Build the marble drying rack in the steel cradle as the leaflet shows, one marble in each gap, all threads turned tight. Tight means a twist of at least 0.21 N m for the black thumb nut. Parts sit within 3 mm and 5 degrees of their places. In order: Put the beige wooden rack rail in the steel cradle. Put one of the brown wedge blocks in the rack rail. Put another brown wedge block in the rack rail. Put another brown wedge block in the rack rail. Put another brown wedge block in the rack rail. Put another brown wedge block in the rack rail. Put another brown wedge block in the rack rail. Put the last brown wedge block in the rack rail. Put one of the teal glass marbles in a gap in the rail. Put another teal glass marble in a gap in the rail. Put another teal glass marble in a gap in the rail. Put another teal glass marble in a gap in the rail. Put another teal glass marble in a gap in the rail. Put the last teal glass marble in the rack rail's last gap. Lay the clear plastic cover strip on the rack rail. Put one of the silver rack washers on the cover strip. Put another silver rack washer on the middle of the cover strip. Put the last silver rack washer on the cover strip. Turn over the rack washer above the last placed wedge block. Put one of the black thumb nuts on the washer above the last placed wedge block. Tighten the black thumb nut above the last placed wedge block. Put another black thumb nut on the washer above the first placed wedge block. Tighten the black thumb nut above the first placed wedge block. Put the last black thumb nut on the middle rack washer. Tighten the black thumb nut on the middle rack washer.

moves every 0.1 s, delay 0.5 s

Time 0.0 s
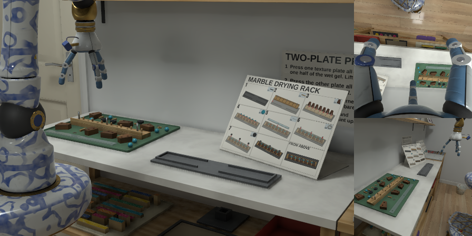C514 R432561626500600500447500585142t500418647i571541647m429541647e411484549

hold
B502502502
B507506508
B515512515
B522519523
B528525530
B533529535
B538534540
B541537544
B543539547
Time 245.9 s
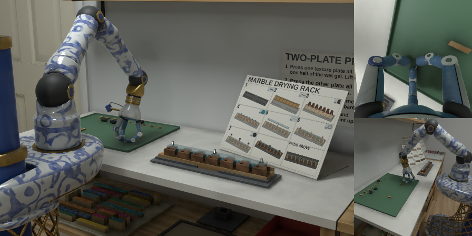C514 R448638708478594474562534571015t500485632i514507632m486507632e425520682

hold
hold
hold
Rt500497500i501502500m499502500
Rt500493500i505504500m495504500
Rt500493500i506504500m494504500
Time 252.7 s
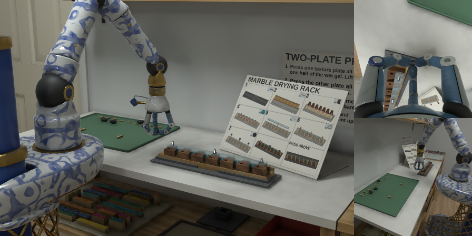C514 R488619672500600499574500568011t500486631i511506631m490507631e435498654

R500500500
hold
R500500500
R499505501
R498510501
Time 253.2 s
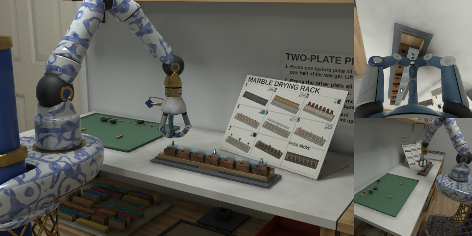C514 R497619663500600499575501566011t500486631i511506631m489506631e441499650

R499510501
R500506500
R500504500
R500503500
hold
hold
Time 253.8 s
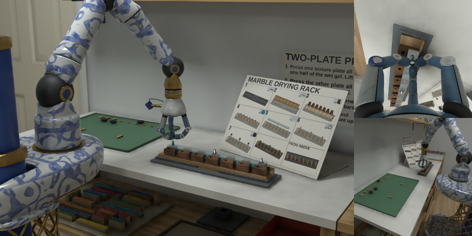C514 R496623664500600499575501566011t500486631i511506631m489506631e442500652

hold
R500504500
R500508500
R500506500
hold
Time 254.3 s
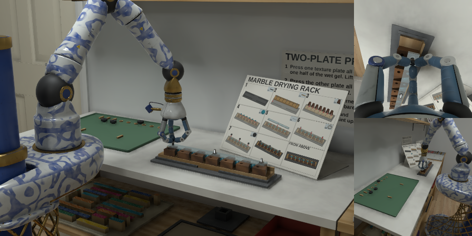C514 R496624664500600499575501566011t500486631i511506631m489506631e443501652

hold
R500500500t500502500i498499499m502499499
Rt500501500i499500500m501500500
Rt500499500i501500500m499500500
Ri501501500m499501500
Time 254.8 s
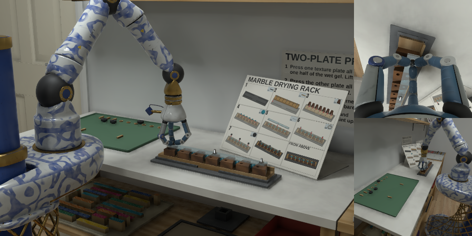C514 R496626664500600499575501566011t500486631i511506631m489506631e444502653

Rt500497500i502501500m498501500
Ri503502500m497502500
Ri503502501m497502501
Rm497501501
Rm498501501
Rt500499501
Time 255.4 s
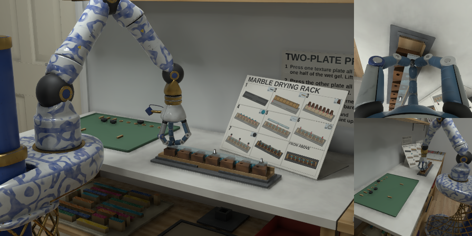C514 R496626664500600499575501566013t500484632i512507631m489507631e444502653

R500499500
R500493500
R500486500
R500482500
R500484500
R500490500
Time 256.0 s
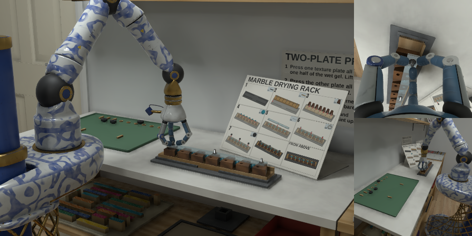C514 R496626664500600499575501566019t500482633i515509632m485509632e444502653

hold
hold
hold
R499500513500498500500t500495500i505503501m495503501
R499499529500496499500t500491501i509505501m492505501
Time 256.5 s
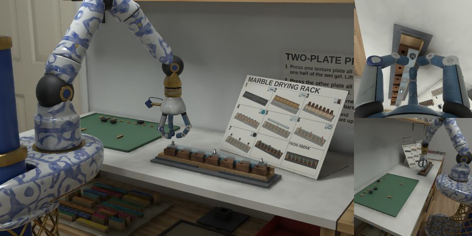C514 R496619664500600499575500566019t500482633i515509632m485509632e440498650

R499498546501495499500t500492500
R499498557502494499500i505503500m495503500
R499498562502493499500e496515526
R499498563502493499500
R499498564502493499500
R499498563502493499500
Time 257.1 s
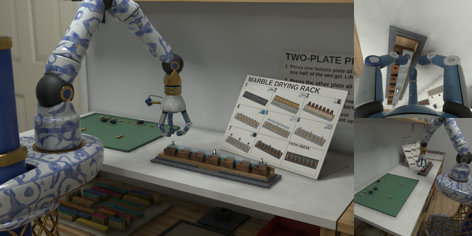C514 R496618675501600500572500570034t500475633i522512633m479512633e439500655

R499498564502493499500
R500499564502493499500
R500502563503493499500
R500506562503493498500
R500514559502494498500
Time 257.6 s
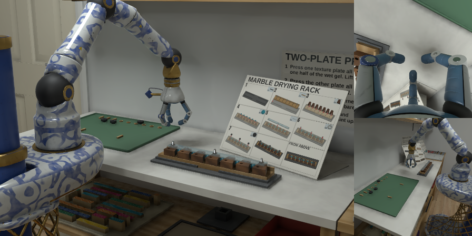C514 R495617706502600502563498578038t500473633i523514633m477514633e438511669

R500521554502494499500
R501521542503495499500
R502515528503497499500
R501508514
R501503505
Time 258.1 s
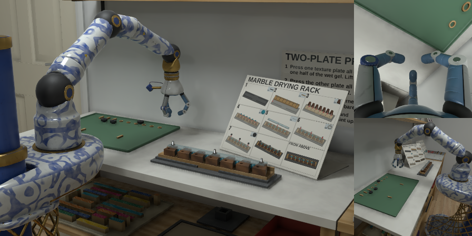C514 R495619740504600504552495585038t500473633i523514633m477514633e442531683

R501500501
hold
hold
B500505500
B500515500
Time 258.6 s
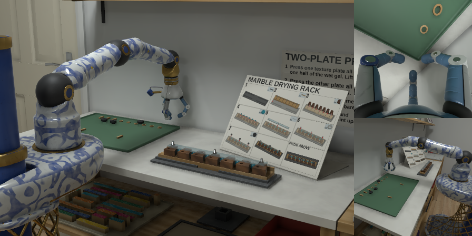C514 R494627757504600506547493588038t500473633i523514633m477514633e446549687

B500526500
B500536500
B500542500
B500546501
B500548501
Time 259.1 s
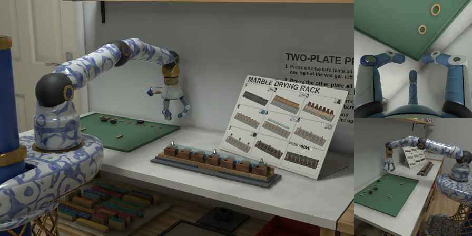C514 R492627758504600507547492588038t500473633i523514633m477514633e444549689

B500547500
B500543500
B500537500
B500528500
B500517500
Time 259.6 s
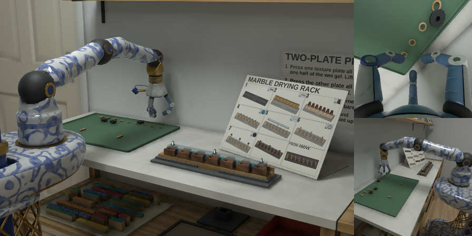C514 R471627773504600506547492588038t500473633i523514633m477514633e425549701

hold
hold
hold
hold
hold
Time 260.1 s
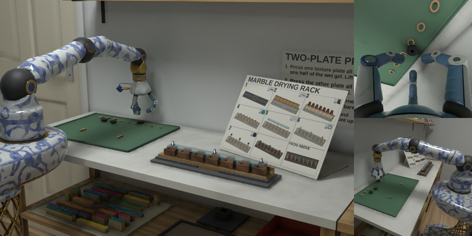C514 R458627781504600506547492588038t500473633i523514633m477514633e410549711

hold
R500509499
R499518499
R499522499
R500521499
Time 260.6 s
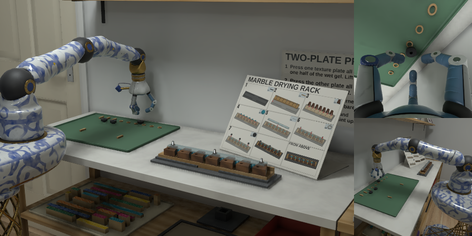C514 R458627781504600506547492588038t500473633i523514633m477514633e410549711

R500518499
R500513500
R500508500
hold
hold
